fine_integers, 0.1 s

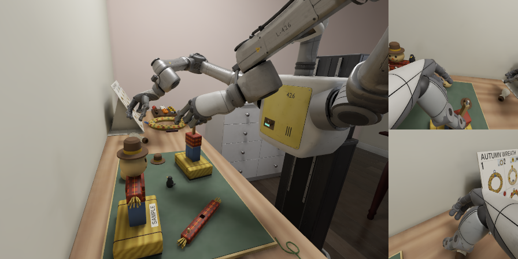R 656 -306 938, 39 33 -86, 65 -76 0, 50, tips 13 18 134, 26 84 136, 7 83 136, -11 43 71. L 492 20 1002, 14 -71 -69, -98 -19 -1, 55, tips 11 -2 134, 16 -99 135, 7 -47 81, -11 -44 71. Base. Camera 665 553 1156, -31 -90 -31, -95 31 3
65628,-30591,93779,-26873,-9819,-7447,4955,1317,1785,13441,2554,8371,13559,698,8349,13561,-1097,4349,7142,49205,2031,100191,19275,-15975,8367,5502,1061,-178,13379,1643,-9888,13533,699,-4711,8057,-1099,-4373,7096,0,0,0

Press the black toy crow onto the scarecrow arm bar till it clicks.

65661,-30586,93794,-26885,-9822,-7443,4997,1303,1797,13441,2553,8377,13560,696,8339,13557,-1048,4347,7151,49712,3042,101321,19818,-15582,8517,4988,1161,-677,13379,1644,-9572,13538,644,-4734,7995,-1100,-4369,7069,21,11,-5
